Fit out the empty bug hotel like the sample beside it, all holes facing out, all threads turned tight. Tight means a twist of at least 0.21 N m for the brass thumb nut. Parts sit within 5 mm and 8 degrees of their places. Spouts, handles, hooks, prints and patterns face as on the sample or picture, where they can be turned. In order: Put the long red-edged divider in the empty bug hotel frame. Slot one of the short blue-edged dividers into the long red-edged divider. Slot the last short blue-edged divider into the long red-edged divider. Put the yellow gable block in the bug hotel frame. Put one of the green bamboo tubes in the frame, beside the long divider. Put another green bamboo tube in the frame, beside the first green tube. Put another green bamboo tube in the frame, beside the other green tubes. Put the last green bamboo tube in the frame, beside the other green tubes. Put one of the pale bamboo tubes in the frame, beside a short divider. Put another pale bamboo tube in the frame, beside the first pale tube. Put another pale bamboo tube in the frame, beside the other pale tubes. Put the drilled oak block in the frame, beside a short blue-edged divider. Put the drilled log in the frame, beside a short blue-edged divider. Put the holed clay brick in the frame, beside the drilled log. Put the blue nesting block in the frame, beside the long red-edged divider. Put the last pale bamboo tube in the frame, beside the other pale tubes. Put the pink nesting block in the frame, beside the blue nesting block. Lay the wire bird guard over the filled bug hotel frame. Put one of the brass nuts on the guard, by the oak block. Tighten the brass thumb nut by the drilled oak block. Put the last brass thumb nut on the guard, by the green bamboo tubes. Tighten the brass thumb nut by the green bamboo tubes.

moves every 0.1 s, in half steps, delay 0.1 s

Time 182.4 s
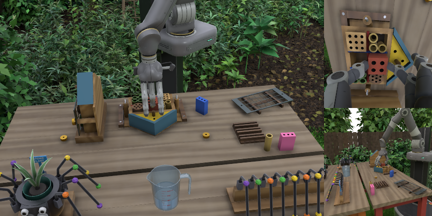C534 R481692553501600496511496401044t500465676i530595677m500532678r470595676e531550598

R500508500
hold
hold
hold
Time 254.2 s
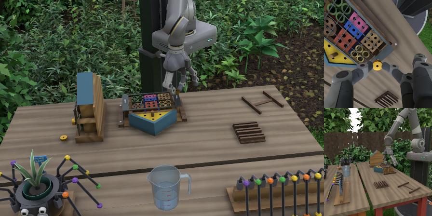C534 R508686563500600500567499575020t500476675i530601674m500519678r470594676e519537621

R500500500
hold
R500500500
R500504500
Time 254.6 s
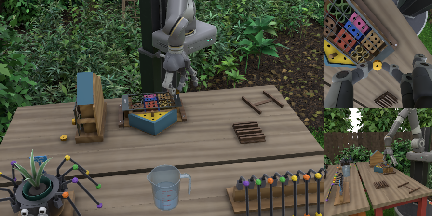C534 R508686563500600500566500575020t500476675i530601674m500519678r470594676e519537621

R500508500
R500512500
R500512500
hold
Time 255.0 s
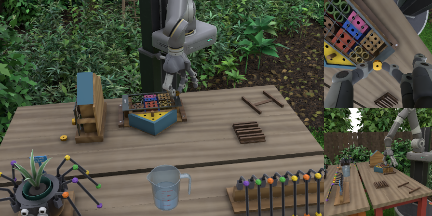C534 R508688563500600500566500575020t500476675i530601674m500519678r470594676e519538619

hold
R500500500
R500506500500502500500t500512496m500481492
R500510500500508500500t500510497m500484494
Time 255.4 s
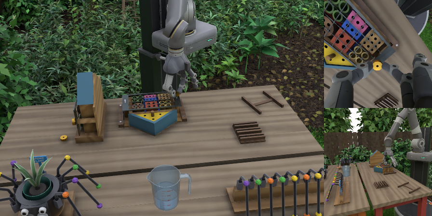C534 R508689563500600500567500575020t500476675i530601674m500519678r470594676e519539618

R500506500500536500500t500509498m500486495
R500502500500566500500t500508498m500487496
R500500500500588500500t500507498m500488496e524502496
R500500500502602499500t500506498m500490497
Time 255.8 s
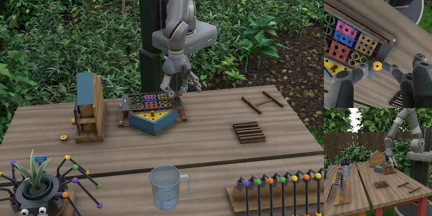C534 R508690563501600500593499537021t500475676i530601674m500519678r470594676e522539617

R500500500503606501500t500504498i500507495m500492497r500502500
R498500501501606502500t500503499i500509494m500494498r500506498
R498500501501606502500i500511492m500494498r500509496
R499500503500608500500t500504499i500511492m500492497r500508496
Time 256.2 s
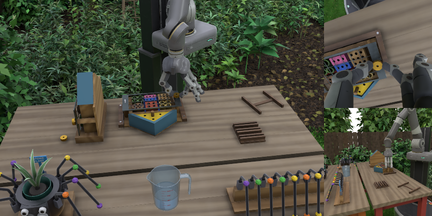C534 R508690563501600501590500457022t500475676i530605672m500520679r470600674e527540616

R499500503500608500500t500505498i500508495m500489496r500503498
R499500503501606502500t500506498i500505497r500497501e536508496
R501500502503606501500i500502499m500488496r500494503
R501500502502608499500t500506498m500487495r500494503
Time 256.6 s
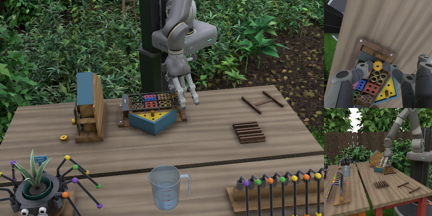C534 R508690563501600501529500404022t500475675i530610669m500520678r470600673e534541615

R499500503500608500500i500498501m500486495e544512495
R501500504501606502500t500507498r500497502
R502500503501606502500r500498501
R502500503502608499500
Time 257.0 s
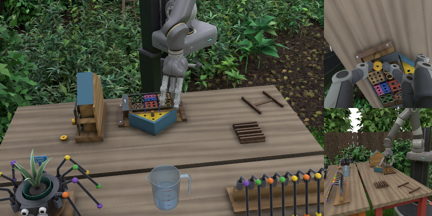C534 R507690563500600500448500414021t500476675i530604673m500520678r470596676e545545613

R502500503502608499500
R501500502501606502500t500506498m500487495e568534491
R503500501501606502500
R504500502500606500500m500488496
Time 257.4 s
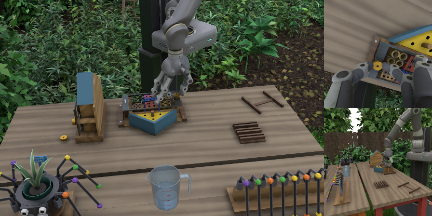C534 R507690563500600500402500481022t500476675i530603673m500520678r470595676e559552611

R503500501502606499500
R503500501502608499500m500487495e572558486
R503500501500606500500
R503500501500604500500
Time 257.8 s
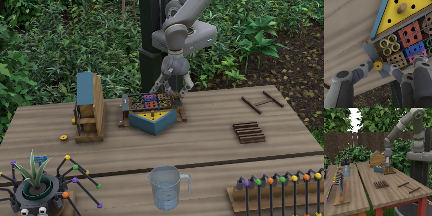C534 R507690563500600500420500560022t500476675i530603673m500521678r470595676e574564609

R503500501500596500500
R502500499500578500500m500486495
R502498499500544500500t500507498
R500498500502514499500m500485495
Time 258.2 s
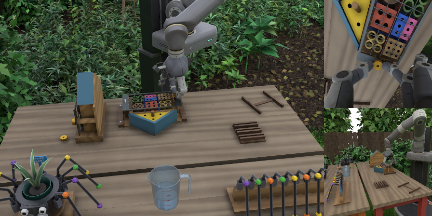C534 R508690563500600500465500594022t500476675i530603673m500520678r470595676e583574607

R500500500
hold
Rt500505499i500504498m500490497
R500502500498500501500t500502500i500501499m500497499
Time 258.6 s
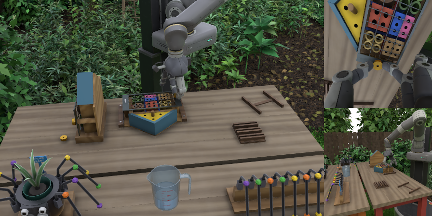C534 R508690563501600501466500594022t500476676i530604673m500520678r470595676e583574606

R500504500498494501500t500499500i500499500m500501500
R500504500500460500500t500498500i500499501m500502500
R500502500500424500500t500496500i500496502m500503500
R497500499500404500500t500495500m500504500
